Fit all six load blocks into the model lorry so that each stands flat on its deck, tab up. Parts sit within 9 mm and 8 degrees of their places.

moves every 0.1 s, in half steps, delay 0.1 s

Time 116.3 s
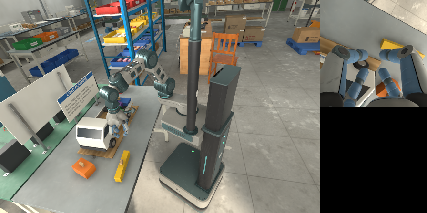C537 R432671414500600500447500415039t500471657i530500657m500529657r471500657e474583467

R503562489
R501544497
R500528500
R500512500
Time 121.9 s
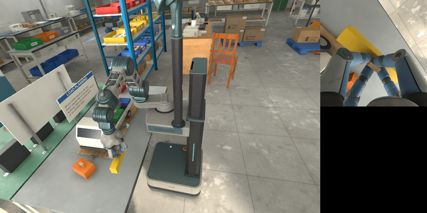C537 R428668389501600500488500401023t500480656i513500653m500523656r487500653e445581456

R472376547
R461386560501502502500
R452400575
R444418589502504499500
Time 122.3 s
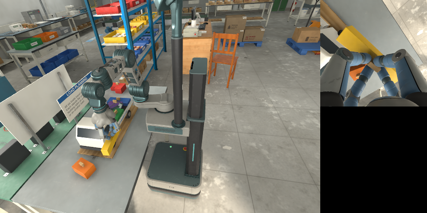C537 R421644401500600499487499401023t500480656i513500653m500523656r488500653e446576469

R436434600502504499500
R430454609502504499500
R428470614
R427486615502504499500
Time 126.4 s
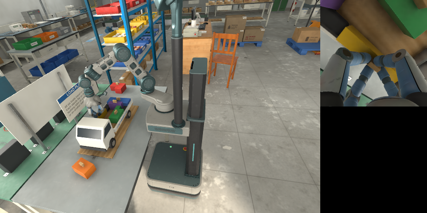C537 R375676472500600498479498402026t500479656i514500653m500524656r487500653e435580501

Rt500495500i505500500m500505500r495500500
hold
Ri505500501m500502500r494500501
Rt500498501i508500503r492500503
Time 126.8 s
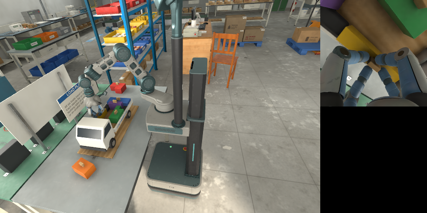C537 R375676472500600498479498402035t500474656i519500653m500528656r482500654e435580501

R500492500t500497501i508500503m500501501r491500503
R500476500i508500503r492500503
R501450497m500501501
R501420490500504500500i504500501r497500501
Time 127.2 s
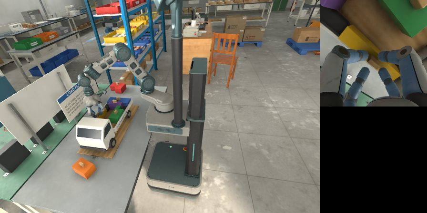C537 R375671472500600498479498402038t500471657i527500656m500529657r473500657e436579501

R500402468502514499500i502500501
R500400437503528498500t500499500
R499414408502546499500r499500500
R500436386502560499500
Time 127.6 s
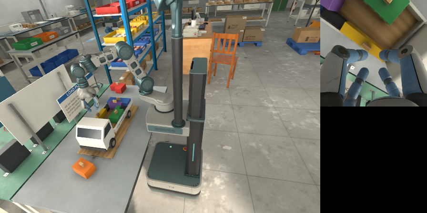C537 R375651461500600499460499408039t500471657i529500657m500529657r471500657e438577496

R498458378502572499500
R497476376499578498500
R499488380499578498500
R500494386500578500500
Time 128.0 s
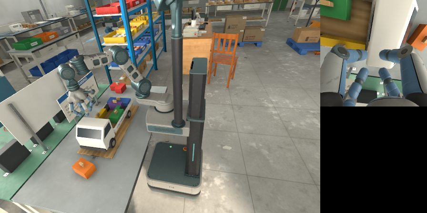C537 R375644436500600500419500442040t500470657i529500657m500529657r471500657e432579480

R499502389500580500500
R498508387498580501500
R498518387498578501500
R500532382498576501500e475536410
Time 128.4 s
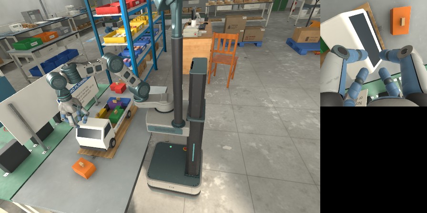C537 R375646412501600500400501495040t500470657i529500657m500529657r471500657e427583462

R499554384498570501500e476542412
R498574394498562501500e479546417
R499594412498548501500
R500610433499532503500
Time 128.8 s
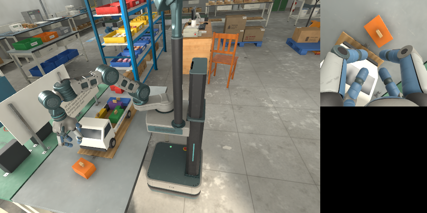C537 R375660390501600500408501539040t500470657i529500657m500529657r471500657e422593444

R498608457499520503500
R498590478498510501500
R499570491
R499552498
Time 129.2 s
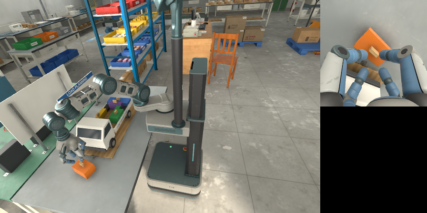C537 R375680383500600500412500548040t500470657i529500657m500529657r471500657e420600437

R500534500
hold
hold
hold
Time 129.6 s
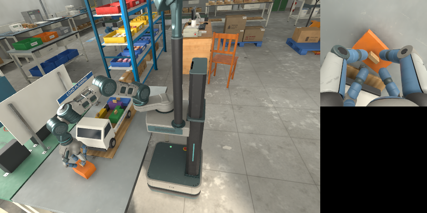C537 R375684383500600500412500548040t500470657i529500657m500529657r471500657e419601437

R500500500
R500502500
R500510500
R501518502
R501526502
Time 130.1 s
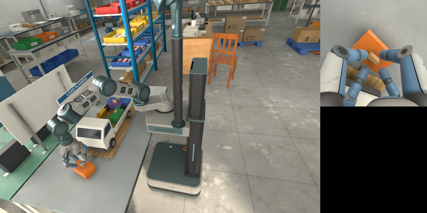C537 R375686383500600500412500548040t500470657i529500657m500529657r471500657e419601437

R500528500t500504500i495500500m500495500r504500500
R500524500
R500518500t500504500i495500500m500495500r504500500
Rt500504500i495500500m500495500r504500500
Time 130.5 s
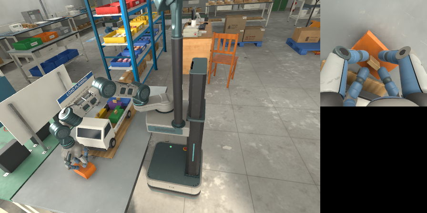C537 R375691383500600500412500548032t500474657i525500657m500525657r474500657e418603436

Rt500504500r504500500
Rt500499500i499500500m500499500r501500500
R500500500t500505497i491500495m500490495r509500496
Rt500514493i478500488m500477487r521500489
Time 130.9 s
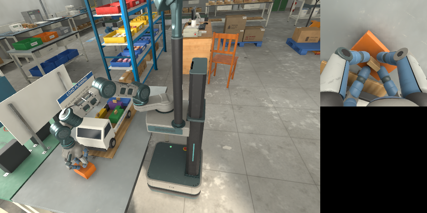C537 R375692384500600500412500548027t500476657i521500657m500523657r478500657e418603436

Rt500522488i468500479m500466478r531500480
Ri476500485m500468480r524500484
Ri479500486r519500487
hold
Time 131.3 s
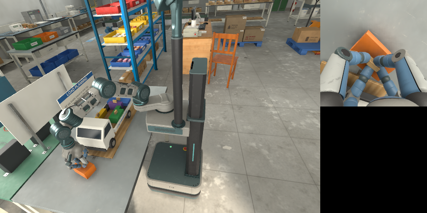C537 R375692383500600500412500548023t500478656i512500653m500521656r487500652e418603436

hold
hold
hold
R500496500
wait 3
R500484500
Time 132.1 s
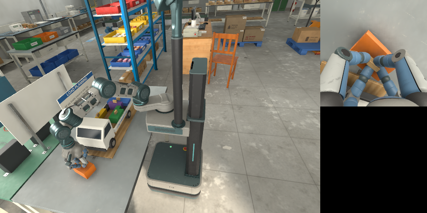C537 R375691383500600500412500548023t500478656i512500653m500521656r487500652e418603436

R501464502
R501432502
R501406502
R501384502
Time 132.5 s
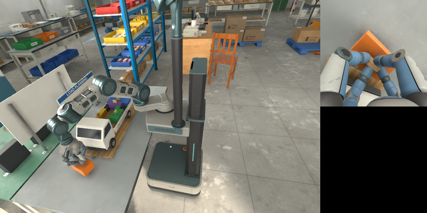C537 R375679383500600499412500548023t500478656i512500653m500521656r487500652e420599438

R500374504503502501500
R503370512502504499500
R505372525502506499500
R508382549500512500500e527454521
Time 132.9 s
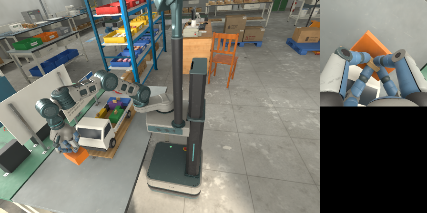C537 R375653386500600500413500550023t500478656i512500653m500521656r487500652e423592440

R514396571500520500500e531446540
R519422595502528499500e539442565
R520450616502536499500e551442574
R522474627502544499500e564446576
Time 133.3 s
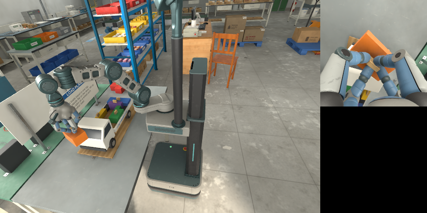C537 R378636404499600499424500565023t500478656i512500653m500521656r487500652e432580452

R525490629502550499500e563458579
R525500632502552499500e558470582
R523502633501554497500
R524500630501554497500
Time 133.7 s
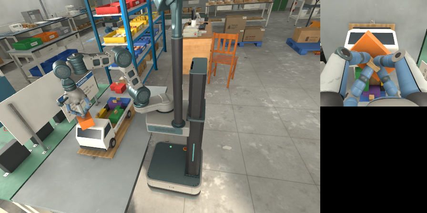C537 R383635431499600500453500588023t500478656i512500653m500521656r487500652e444573469

R524498630502556499500
R524498630500554500500
R524500630500552500500
R521506629502548499500
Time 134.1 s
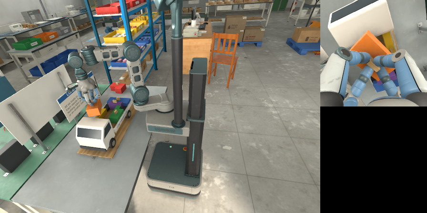C537 R387635458499600499490501599023t500478656i512500653m500521656r487500652e456572482

R521516625502544499500
R519540614501536497500
R516562598502528499500
R511572566502516499500
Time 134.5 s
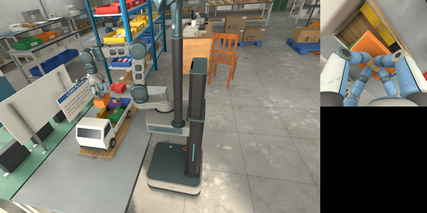C537 R391643482500600500517500599023t500478656i512500653m500521656r487500652e463573488

R507568535502508499500
R504552514
R500534504
R500514500501500502500
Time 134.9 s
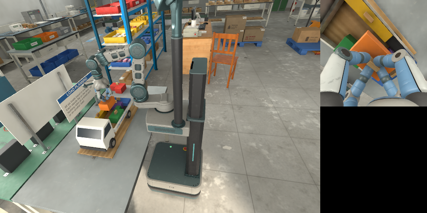C537 R392654487501600500521500598023t500478656i512500653m500521656r487500652e462573489

hold
R502498499
hold
hold
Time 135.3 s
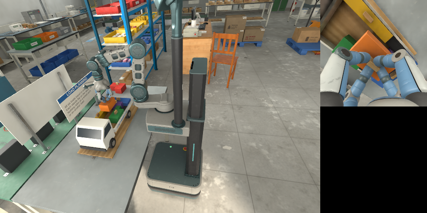C537 R392655487500600500521500598023t500478656i512500653m500521656r487500652e463573489

hold
hold
R498500501
hold
R500500500
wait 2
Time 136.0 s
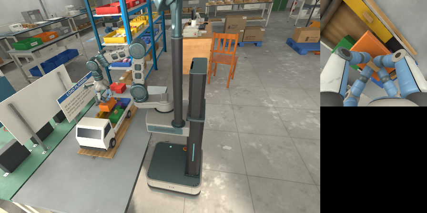C537 R392655487500600500521500598023t500478656i512500653m500521656r487500652e462573489

hold
R498502501
R497506499
R499512498
R500516500
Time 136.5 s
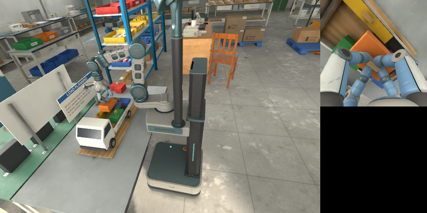C537 R392656487500600500521500598023t500478656i512500653m500521656r487500652e462573489

R500522500
R500528500
R500532500
R500532500
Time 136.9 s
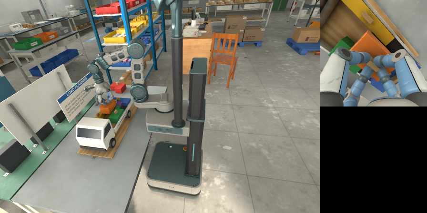C537 R392662487500600500521500598023t500478656i512500653m500521656r487500652e459572489

R501532502
R500530500
R502530499
R500530500
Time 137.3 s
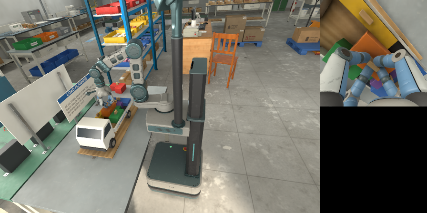C537 R392669487500600500521500598023t500478656i512500653m500521656r487500652e456572488

R500522500
R500512500
hold
hold
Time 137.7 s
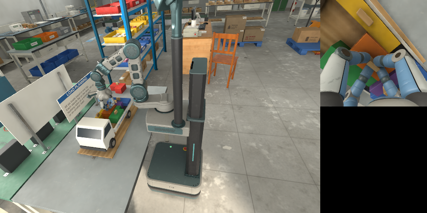C537 R392673487500600500521500598023t500478656i512500653m500521656r487500652e455572488

hold
Rt500515492i484500490m500476486r514500491
Rt500505498i495500497m500491496r505500497
R500498500t500499500i501500500m500501500r499500500
Rt500497500i503500500m500503500r497500500
Rt500496500i504500500m500504500r496500500
hold
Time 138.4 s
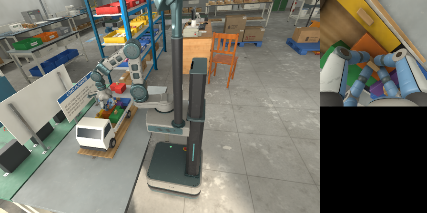C537 R392673487500600500521500598030t500475656i516500653m500524657r484500653e455572488

Rt500499500i504500501m500503500r496500501
R501492502t500499501i508500503m500503501r493500503
R501478502t500498501i509500503m500503501r491500504
R500462504500498500500t500498501i509500503m500503501r491500503
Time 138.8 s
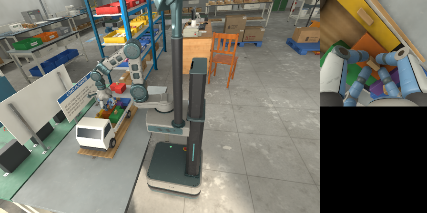C537 R392671487500600500521500598035t500473657i523500655m500527657r478500655e456572488

R498450513i506500502r494500502
R495448538500496500500i504500501r496500501
R493458574499492498500
R488472605499486498500t500499501r498500501e490500543
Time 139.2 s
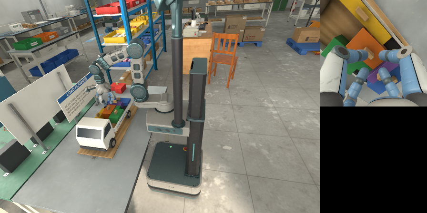C537 R391661495500600500517500599038t500471657i528500657m500529658r472500657e459572491

R485486620500482500500e479498552
R486494625500480500500t500499500
R486500625500478500500
R485502628500478500500
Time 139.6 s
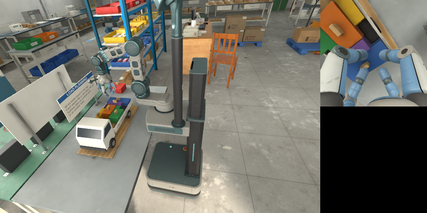C537 R388659520500600499503501600039t500470657i529500657m500529658r471500657e454572502

R485504628501476502500
R487506626503476501500
R487508626503476501500
R485508628501476502500
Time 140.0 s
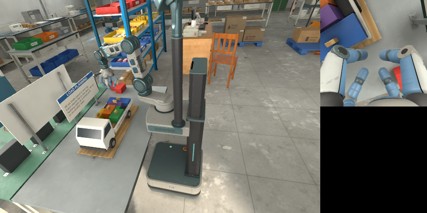C537 R384660547500600499485501599040t500470657i529500657m500529658r470500658e446574516

R487510626501474502500
R486514625503474501500
R485518623503476501500
R485524623501478502500
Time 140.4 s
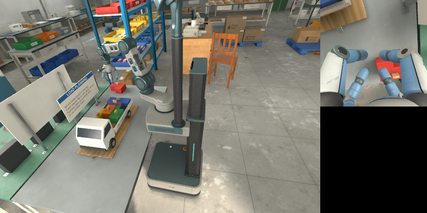C537 R381663574500600499467501594040t500470657i529500657m500529658r470500658e437580532

R486530625501480502500
R486538618506482499500
R485548609514484496500
R486554587520488495500
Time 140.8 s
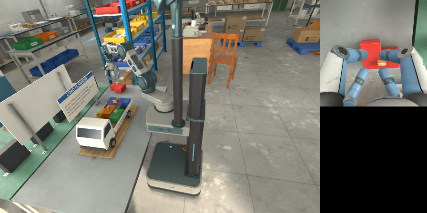C537 R379671599502600502455499589040t500470657i529500657m500529658r470500658e429593548

R489556560520492495500
R493550535519496496500
R495540515512498497500
R495524503509500499500
